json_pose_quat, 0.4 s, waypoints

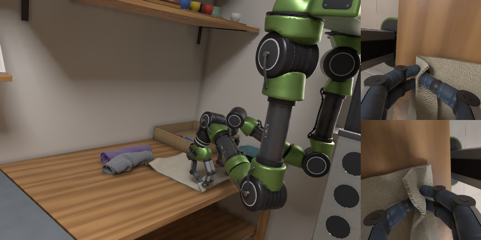R 374 -84 31, -31 0 -95, -95 5 31, 0, tips 0 -5 142, 12 6 144, -12 6 144. L 362 97 30, -31 -1 -95, 95 6 -30, 0, tips 0 7 141, 12 -9 145, -12 -10 145. Base. Camera -292 1039 533, 63 -74 -23, -73 -67 13
{"right": {"position": [0.374, -0.084, 0.031], "rotation": [0.113, 0.681, -0.716, -0.106], "gripper": 0.000, "thumb": [0.000, -0.005, 0.142], "index": [0.012, 0.006, 0.144], "middle": [-0.012, 0.006, 0.144]}, "left": {"position": [0.362, 0.097, 0.030], "rotation": [0.110, -0.678, -0.719, 0.108], "gripper": 0.000, "thumb": [0.000, 0.007, 0.141], "index": [0.012, -0.009, 0.145], "middle": [-0.012, -0.010, 0.145]}, "base": [0.000, 0.000, 0.000]}

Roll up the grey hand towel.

{"right": {"position": [0.380, -0.085, 0.031], "rotation": [0.103, 0.685, -0.714, -0.100], "gripper": 0.022, "thumb": [0.000, -0.021, 0.146], "index": [0.012, 0.019, 0.147], "middle": [-0.012, 0.019, 0.147]}, "left": {"position": [0.369, 0.097, 0.030], "rotation": [0.103, -0.679, -0.720, 0.097], "gripper": 0.024, "thumb": [0.000, 0.022, 0.146], "index": [0.012, -0.020, 0.147], "middle": [-0.012, -0.020, 0.146]}}
